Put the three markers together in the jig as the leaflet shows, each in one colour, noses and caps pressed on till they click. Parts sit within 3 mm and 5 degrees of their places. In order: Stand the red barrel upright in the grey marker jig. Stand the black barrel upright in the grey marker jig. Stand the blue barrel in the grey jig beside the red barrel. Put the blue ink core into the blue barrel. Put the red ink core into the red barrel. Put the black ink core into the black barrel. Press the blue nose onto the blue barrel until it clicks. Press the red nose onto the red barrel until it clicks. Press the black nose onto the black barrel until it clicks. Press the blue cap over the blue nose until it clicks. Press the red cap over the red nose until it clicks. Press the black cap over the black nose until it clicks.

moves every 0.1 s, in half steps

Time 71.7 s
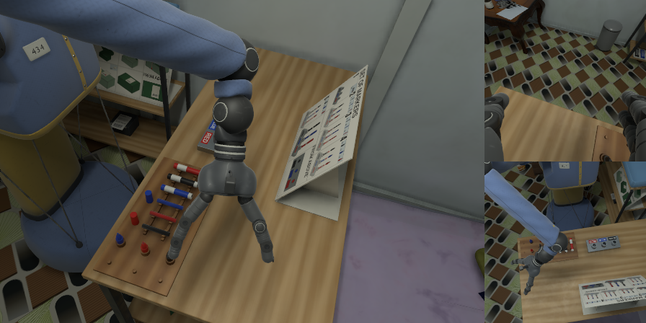C549 R504660331497573432400499503152t500408677i515590678m485590678e424538353

R499496503
R499494503
R499488503e503498497
R499482503e506490498
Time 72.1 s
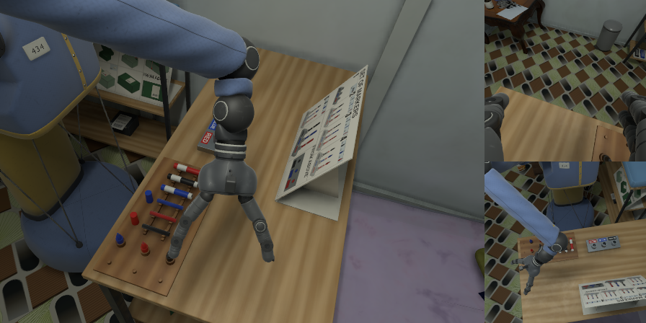C549 R504658331497573432400499503152t500408677i515590678m485590678e424537353

R497474503e506482498
R497468503e505476496
R499458503e503468497
R499452503e503464497
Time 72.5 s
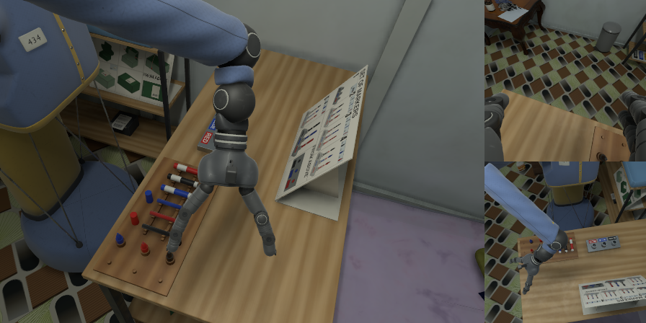C549 R504651331497573432400499503152t500408677i515590678m485590678e424531353

R499446503e501460497
R499444503e499458498
R499450503e502462499
R497458503e506466498
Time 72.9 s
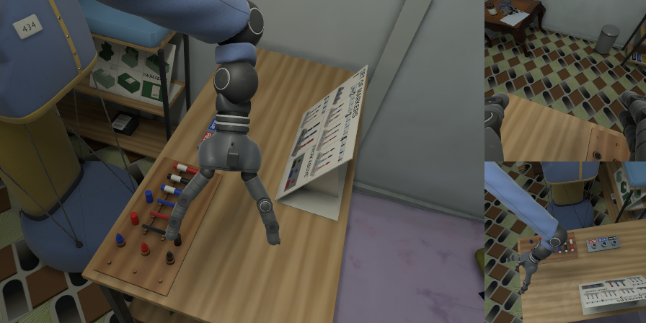C549 R504641331497573432400499503152t500408677i515590678m485590678e423521353

R499456503e505464496
R499452503e503462497
R499454503e504464498
R497456503e504466498
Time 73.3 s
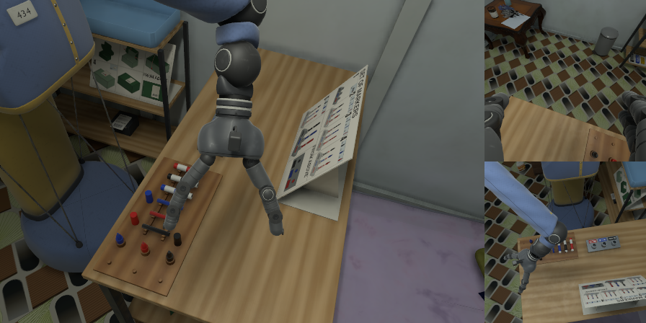C549 R504632331497573432400499503152t500408677i515590678m485590678e423512353

R497456503e505466496
R499454503e505464496
R499456503e506464498
R499458503e506466498
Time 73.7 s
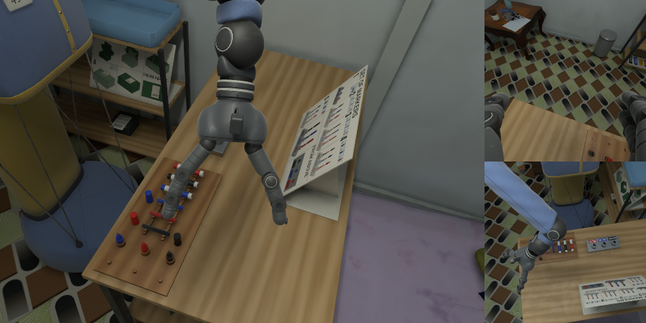C549 R504623331497573432400499503152t500408677i515590678m485590678e423503353

R497454503e504464498
R497454503e503464497
R499456503e505466496
R499454503e506466498
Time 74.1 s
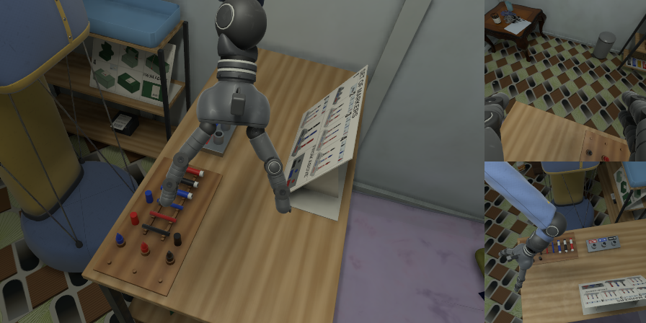C549 R504614331497573432400499503152t500408677i515590678m485590678e423494353

R499454503e504464498
R497456503e506466498
R497456503e505466496
R499456503e506466498
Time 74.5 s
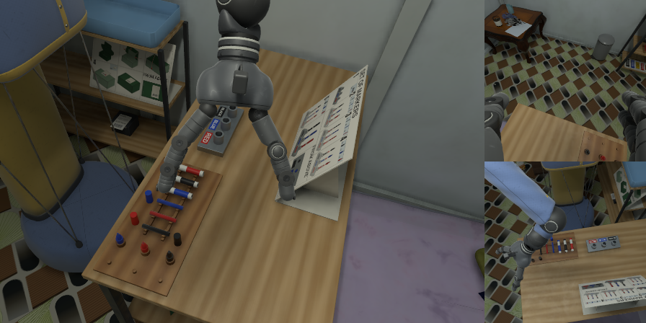C549 R504605331497573432400499503152t500408677i515590678m485590678e423485353

R499456503e506466498
R500454504e506466498
R498454505e504464498
R497456503e504466498
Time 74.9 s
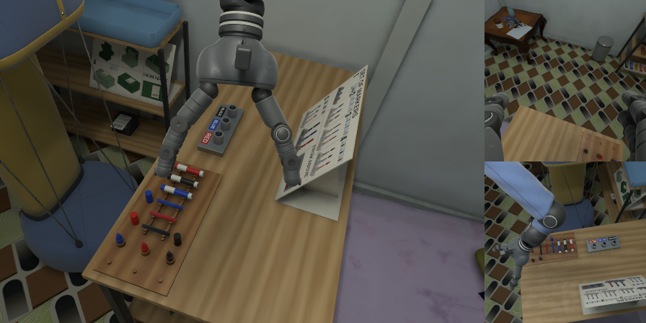C549 R504596331497573432400499503152t500408677i515590678m485590678e423476353

R497460503e505468496
R499456503e505466496
R499456503e506466498
R499454503e506466498
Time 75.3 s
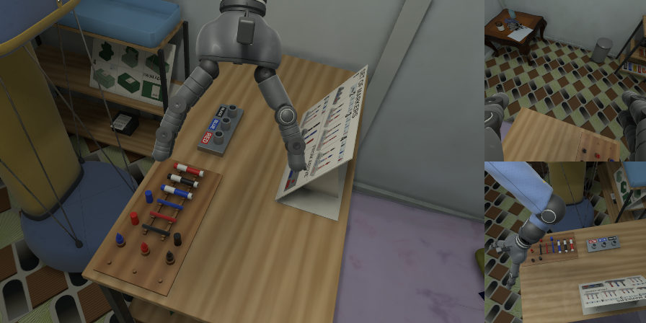C549 R504587331497573432400499503152t500408677i515590678m485590678e423467353

R497456503e505466496
R497456503e505464496
R497460503e507466497
R500466504e510470498
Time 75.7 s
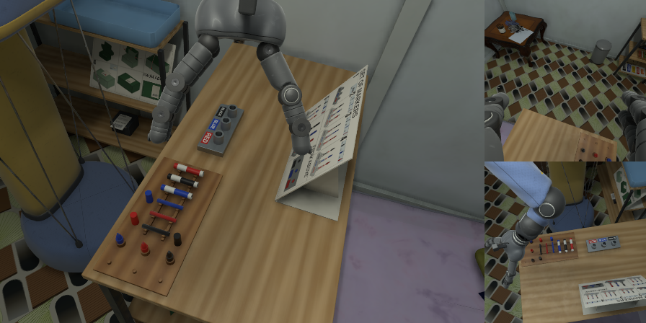C549 R504579330497573432400499503152t500408677i515590678m485590678e423458353

R500474504e509480496
R499482503e505490496
R497488503
R497492503
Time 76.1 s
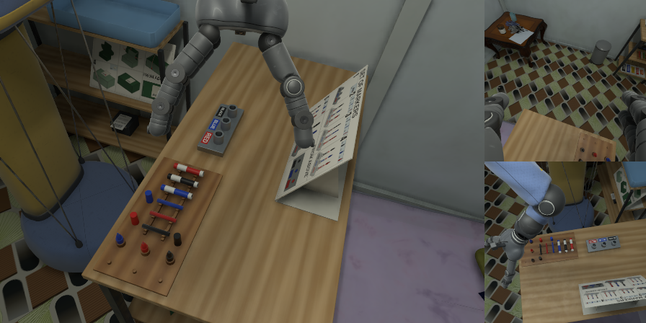C549 R504576331497573432400499503152t500408677i515590678m485590678e424454353

hold
hold
hold
B498500500
B491499501
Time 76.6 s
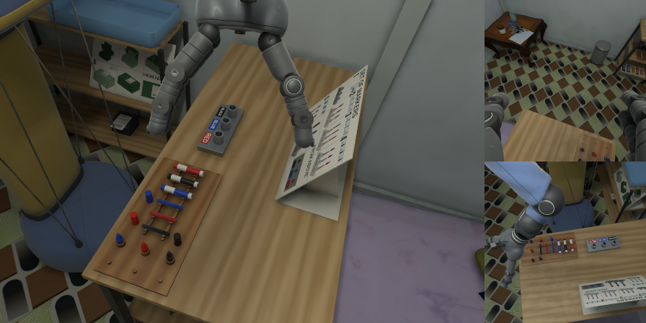C549 R504577331497573432400499503152t500408677i515590678m485590678e423454353

B479498502
B467497503
B456497504
B447496505
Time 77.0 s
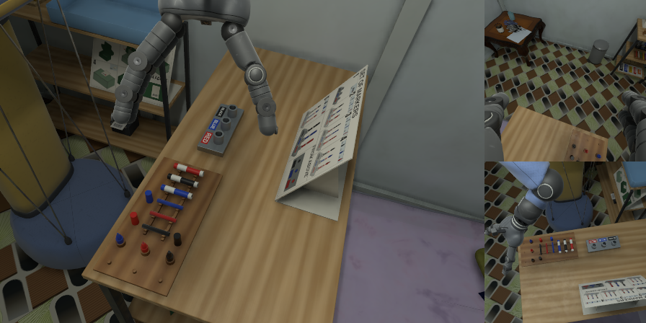C549 R490576336498573432400499502152t500408677i515590678m485590678e411453357

B441495505
B436494505
B435494506
B436495506
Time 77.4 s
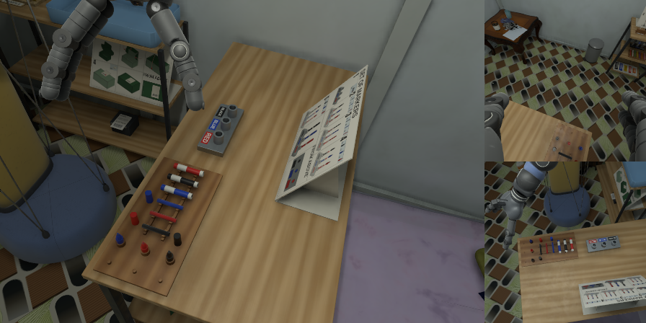C549 R466576345499573432400499500152t500408677i515590678m485590678e388454364

B440495505
B446495504
B455496504
B465497503
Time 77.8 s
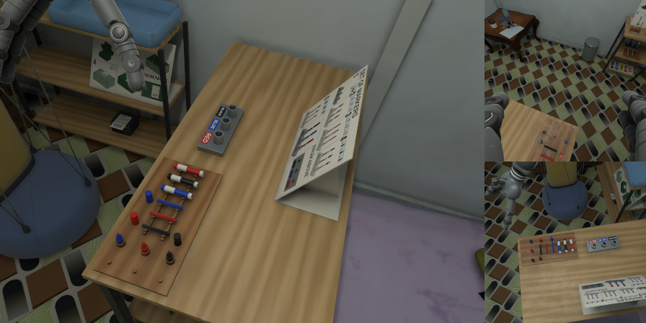C549 R447576352500573432400499499152t500408677i515590678m485590678e368455370

B477498502
B490499501
hold
hold
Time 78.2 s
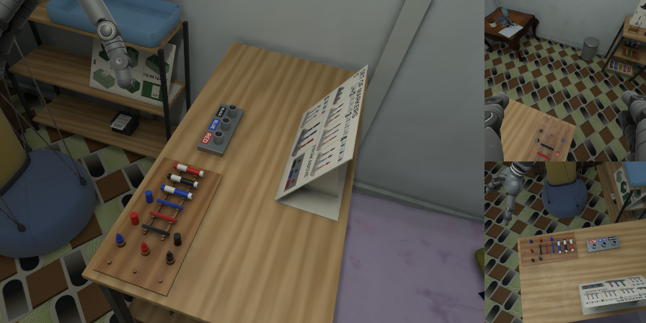C549 R444577353500573432400499499152t500408677i515590678m485590678e363455372

hold
hold
hold
hold
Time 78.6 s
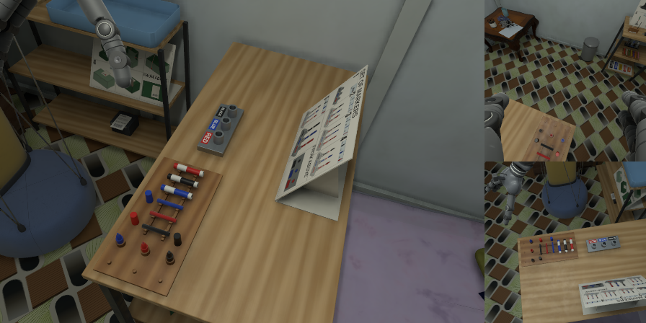C549 R443576353500573432400499499152t500408677i515590678m485590678e362454372

hold
hold
hold
R507514506501504487500t500503500i500497500m500497500e504504500
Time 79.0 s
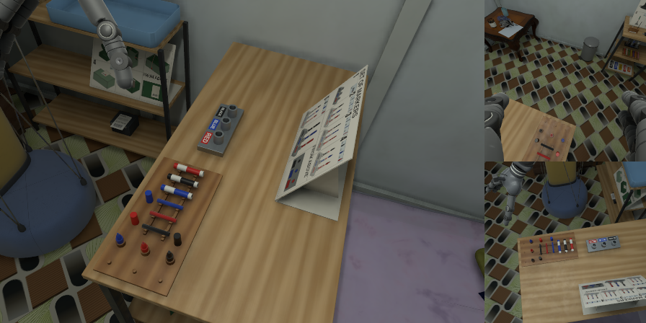C549 R444577353501573432400500499152t500408677i515590678m485590678e362454372

R516532509505510473500t500512500i500489500m500489500e505512490
R528554513507518457500i500488500m500488500e506532470
R538572516510522443500t500510499i500489499m500489499e508552454
R545588517515526432500t500508499i500490499m500490499e509566443
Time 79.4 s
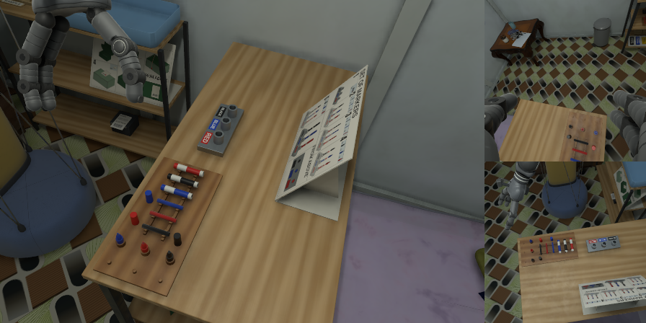C549 R451590355517574435407534514132t500421677i515576678m485576678e363459368

R548594518520530424500t500507500i500489500m500489500e512576440
R545596522524532422500t500506500i500488500m500488500e514582441
R543592524529532423500t500506500i500488500m500488500e516588445
R541588525531532424500t500507500i500488500m500488500
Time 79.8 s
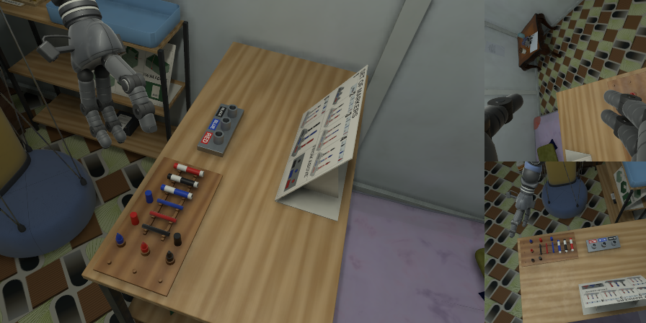C549 R462610359542569440444571543110t500429677i515562678m485562678e367475357

R539584524534532425500t500508500i500488500m500488500
R537582525539532428500t500508500i500488500m500488500
R535580525542530429500t500509500i500488500m500488500e507610450
R531578527547530431500t500509500i500488500m500488500e501610451
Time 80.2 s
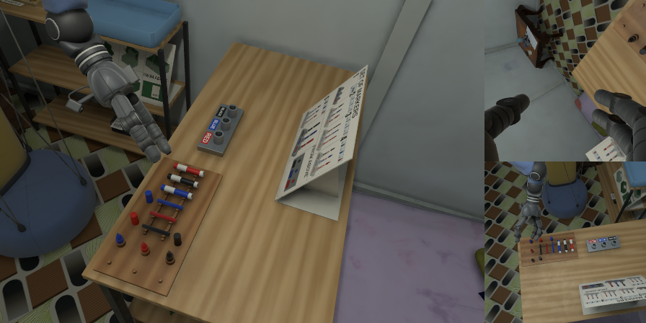C549 R471628364561558446497570571086t500439677i515548678m485548678e371496349

R530574527549528432500t500510500i500488500m500488500e494614451
R528568528551528436500t500510500i500488500m500488500e486612452
R523566528553526442500t500510500i500488500m500488500
R519556529552522446500t500512500i500488500m500488500e460608445
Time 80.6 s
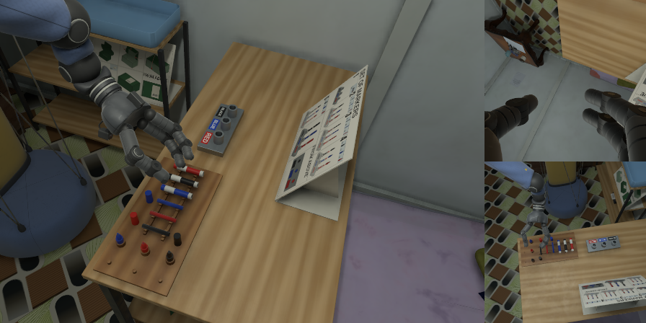C549 R478643369573547451538531587061t500451677i515534678m485534678e370519340

R517550528552520451500t500512500i500488500m500488500e448612441
R514546525551520455500t500512500i500495500m500495500e460592462
R512544527555520458500t500512500i500495500m500495500e492552490
R515542535559520459500t500512500
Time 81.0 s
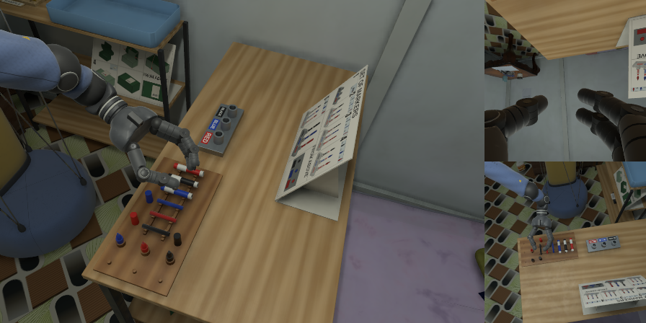C549 R481653374579541455556482581038t500466677i515526678m485526678e362542331

R516542537563522457500t500503499
R512542536568526459500t500511496i500490497m500490497e502556506
R507540536571526462500t500502500i500499500m500499500
R504536535575528465500t500510498i500494498m500494498
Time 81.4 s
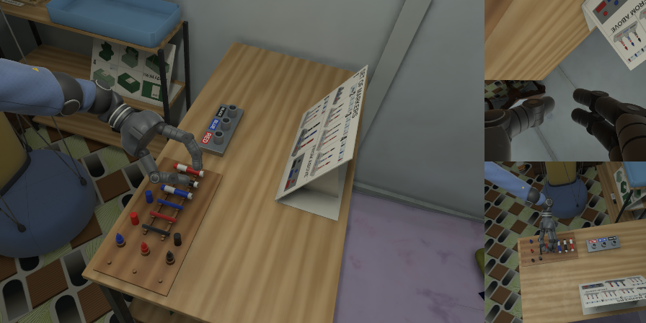C549 R484663381581540458557433547024t500474675i515520677m485520677e361555332

R503532535575530467500t500498502i500504501m500504501e467594493
R501526536572530471500t500501500i500500501m500500501e462596495
R501520536566530477500t500498501i500504501m500504501e456594495
R497516531561530481500t500500501
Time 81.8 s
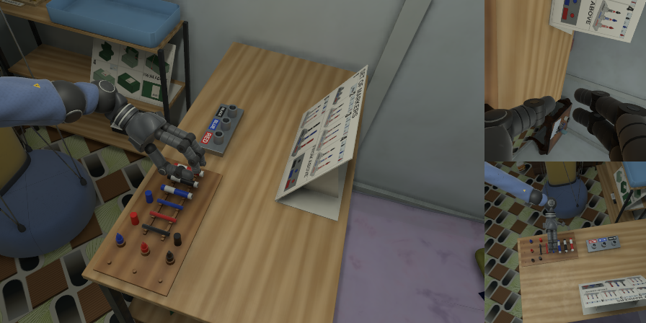C549 R484669388580546462547412492025t500475676i515522678m485522678e352576330

R496510529556528483500
R495510526551526487500
R494508524547526489500e461584515
R492504524543528490500e465580520
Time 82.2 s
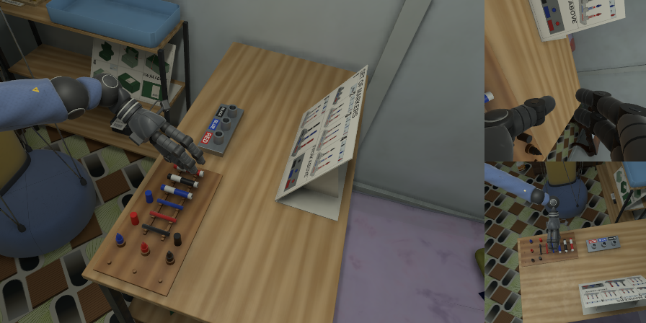C549 R483672394577553464533419451027t500475677i515524678m485524678e343595332

R492502524540528493500e467582525
R492502524538528494500
R492500524536528493500
R491500522536528493500
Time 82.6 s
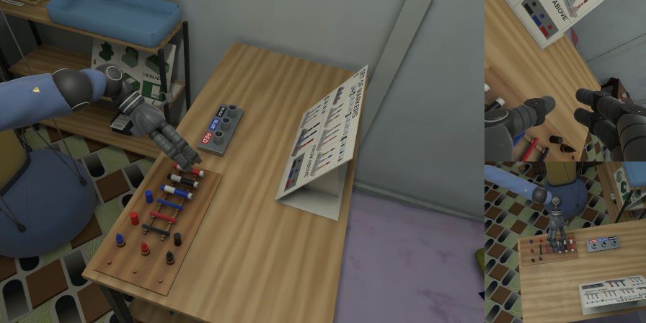C549 R481673398571560464517436425027t500475677i515524678m485524678e336614339

R491498521534528494500
R491498521533530496500
R489496523533532496500
R489496523532534494500
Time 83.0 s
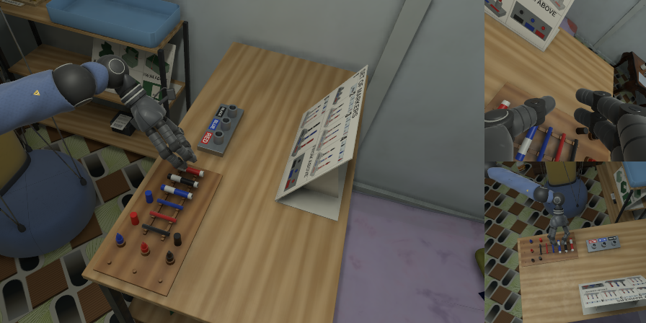C549 R479673402565568466496458410027t500475677i515524678m485524678e329635353

R490494525532536494500
R486494526537542495500
R483492530539548496500
R482490530537552495500
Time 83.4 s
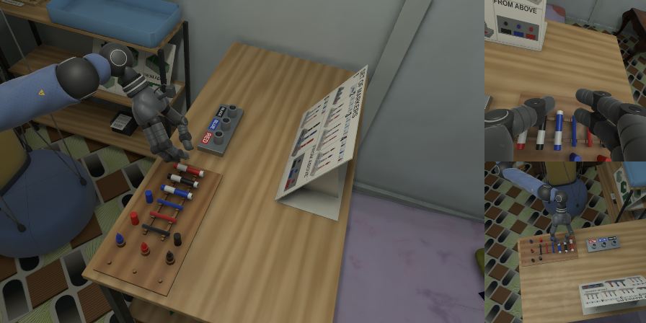C549 R476672408556576467466485407027t500475677i515524678m485524678e325653375

R483490530533550496500
R488490524525540497500
R492494518515526499500
R497492508506514498500
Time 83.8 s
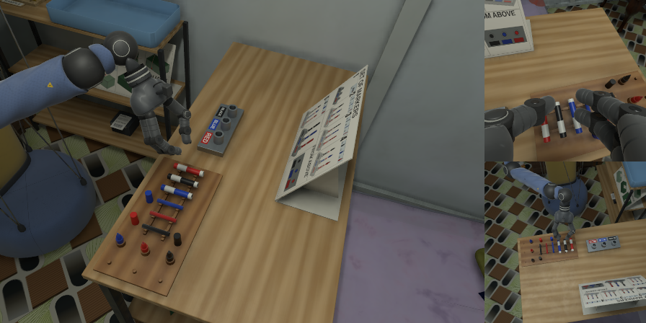C549 R473672412549580466443500418027t500475677i515524678m485524678e326659388

hold
hold
hold
hold
hold
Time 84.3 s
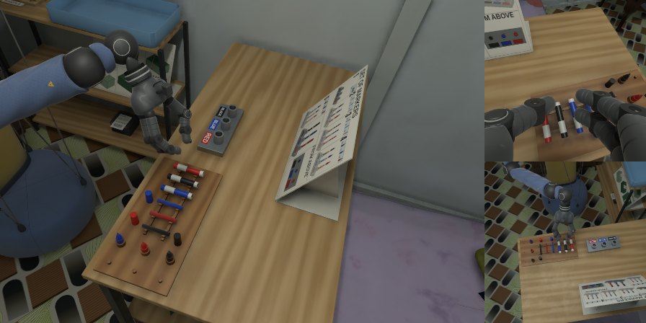C549 R473671412549580466442500418027t500475677i515524678m485524678e327659387

R498496505
R496494506
hold
hold
hold
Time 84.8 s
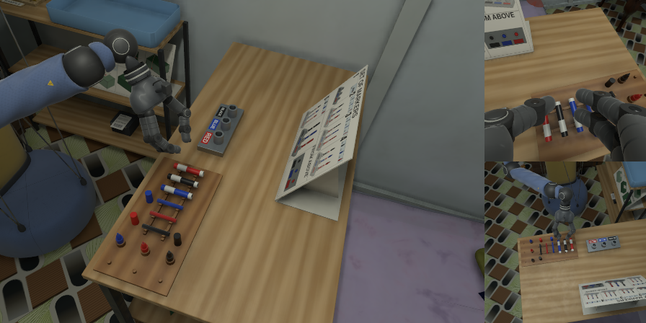C549 R473671412549580466442500418027t500475677i515524678m485524678e327659387

R503506507500498504500
R505514513501498508500
R509522518501496515500
R510526520501494521500
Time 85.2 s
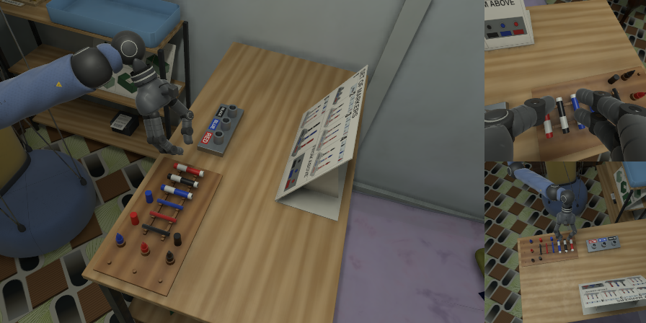C549 R474675414543584468445496417027t500475677i515524678m485524678e329660393

R512532526502492527500
R514534527501490532500
R515534524503490531500
R513534523503490531500
